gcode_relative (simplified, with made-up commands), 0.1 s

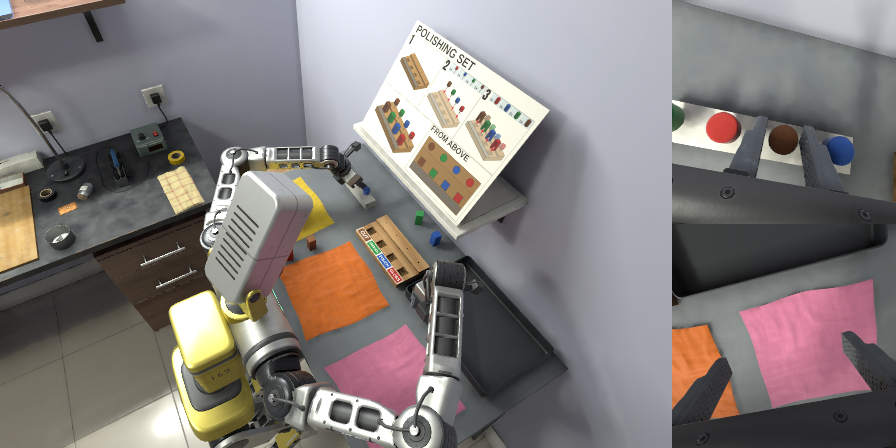R 408 -225 968, 0 0 -100, 0 -100 0, 110. L 574 370 833, 57 0 -82, 0 -100 1, 33. Base. Camera 11 -500 1881, 30 55 -78, 88 -48 -1

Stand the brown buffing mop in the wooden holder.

T2 G91 G1 X0.0 Y0.0 Z0.0 A0.0 B0.0 C0.0 S31.2
